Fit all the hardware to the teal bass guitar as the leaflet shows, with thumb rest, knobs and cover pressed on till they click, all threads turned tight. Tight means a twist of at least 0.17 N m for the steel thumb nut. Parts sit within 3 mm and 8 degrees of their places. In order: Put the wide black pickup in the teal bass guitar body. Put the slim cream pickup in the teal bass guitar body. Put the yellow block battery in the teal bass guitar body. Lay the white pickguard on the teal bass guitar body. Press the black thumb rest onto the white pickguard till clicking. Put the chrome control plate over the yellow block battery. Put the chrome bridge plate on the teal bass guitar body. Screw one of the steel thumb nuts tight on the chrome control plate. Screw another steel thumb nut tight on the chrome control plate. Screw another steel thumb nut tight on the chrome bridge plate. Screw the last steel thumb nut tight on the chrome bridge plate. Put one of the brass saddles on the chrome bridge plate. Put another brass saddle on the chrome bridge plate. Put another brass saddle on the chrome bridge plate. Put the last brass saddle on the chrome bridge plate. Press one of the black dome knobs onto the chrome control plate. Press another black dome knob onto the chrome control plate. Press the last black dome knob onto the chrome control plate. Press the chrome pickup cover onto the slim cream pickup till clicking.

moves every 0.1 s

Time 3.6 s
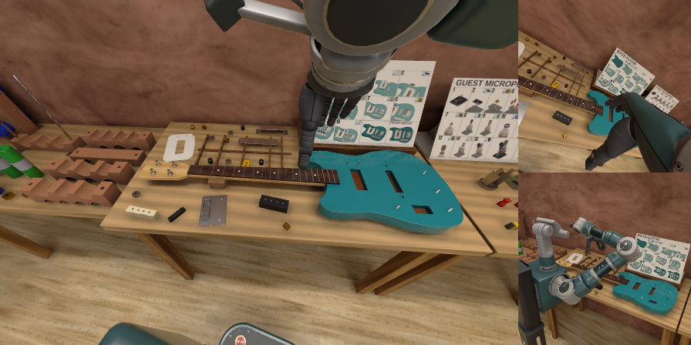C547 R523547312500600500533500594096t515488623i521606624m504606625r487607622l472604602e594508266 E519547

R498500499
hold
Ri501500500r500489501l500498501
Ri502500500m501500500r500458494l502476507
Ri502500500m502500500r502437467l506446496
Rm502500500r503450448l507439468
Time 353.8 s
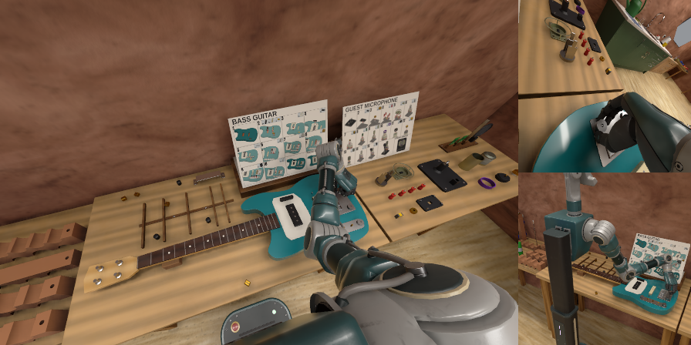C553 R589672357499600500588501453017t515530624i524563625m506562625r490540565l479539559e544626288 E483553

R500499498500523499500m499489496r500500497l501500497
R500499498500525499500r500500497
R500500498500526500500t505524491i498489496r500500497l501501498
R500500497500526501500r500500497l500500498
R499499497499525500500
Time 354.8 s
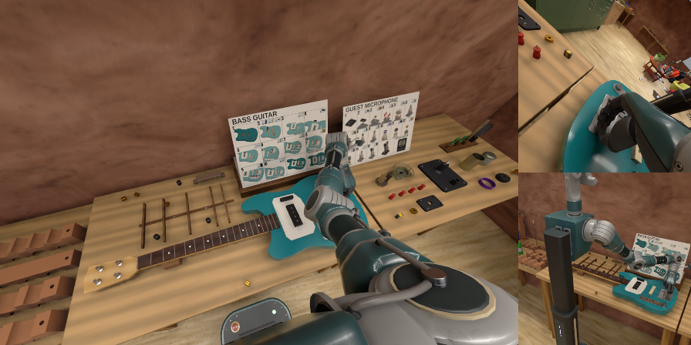C553 R589673357500600500538500407013t510532624i525561625m506559624r490541557l479540552e546612305 E483553

Rt513521493i497491497m500492497l500501499
Rt505510498i498496499m500497499r501500500
Rt499500500i499500500m500501500r501500501l500500501
Rt499499500i500501500m500502500l500499501
Rt501499500i501502500m500503500
Rt502499500i501503500m500503500
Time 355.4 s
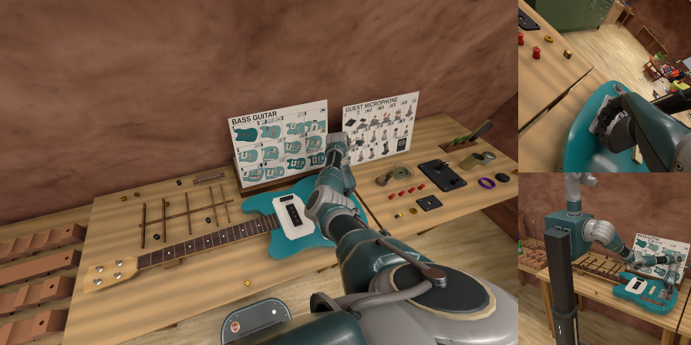C553 R590673357500600500538500407018t508529624i524562625m506562625r491541557l478540552e546612305 E483553

Rt502497499i501505500m500504500
Rt504494500i500509501m500506501r499500503l501500502
Rt506494500i499509501r499499504l501498503
Rt505497500i499508500m501504500l501499505
Rt502500500i499506500
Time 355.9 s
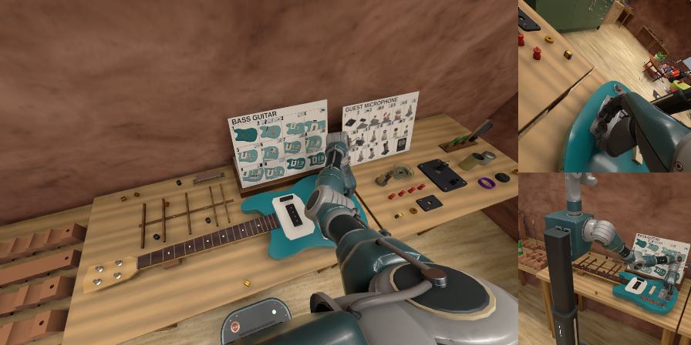C553 R590672357500600500538500407032t514523624i524572625m506568625r490540561l479539555e546612305 E483553

Rr500500502l500500503
Rr500500502
Ri500501501r500500502l500500502
Ri500500501r500500502
Rt501500500i500499500r500500502
R499500498500490500500i500499500r500500502
R499499499500476500500
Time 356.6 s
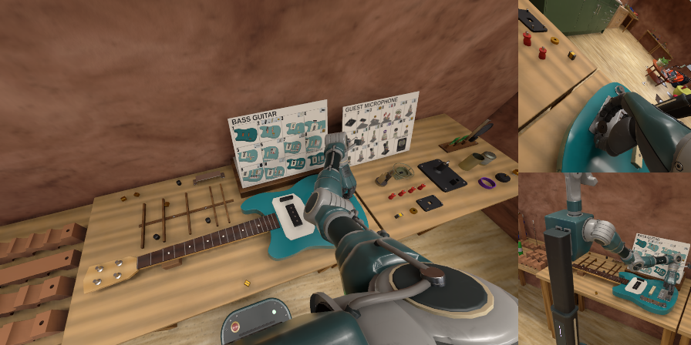C553 R590672357500600500543500410032t515524624i523573625m507569625r490540565l478539559e545613304 E483553

R499498499501467500500t500505500i500493500m500494500
R499499498501465500500t500510500i501488500m500490500
R499499498500475500500i500488500m500496501
R499499498500489500500t500498500i500494500m500495500
Rt499502499i499498499m500498499
